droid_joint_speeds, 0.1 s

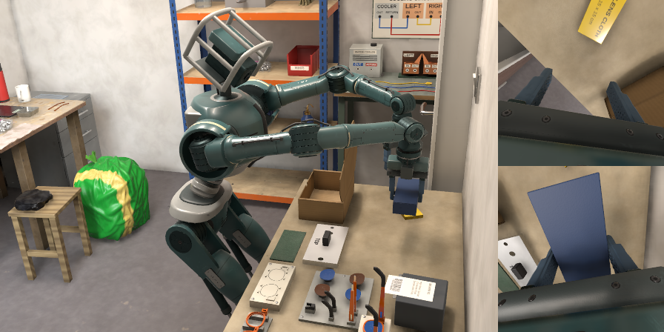R joints 105 8 -113 47 -65 85 -55, 610 -97 148, 1 1 -100, 100 -1 1, 68. L joints 104 25 -107 69 107 -85 -9, 569 158 134, -1 -1 -100, -77 -64 1, 84. Torso joints 323. Base. Camera 679 -1610 940, -31 85 -42, 95 32 -6

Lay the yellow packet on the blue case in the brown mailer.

[0.01, 0.01, 0.00, 0.02, 0.00, 0.00, 0.01, 0.41, -0.02, 0.00, 0.00, -0.01, -0.01, 0.02, -0.04, 0.24, -0.001, 0.000, 0.000, 0.00]
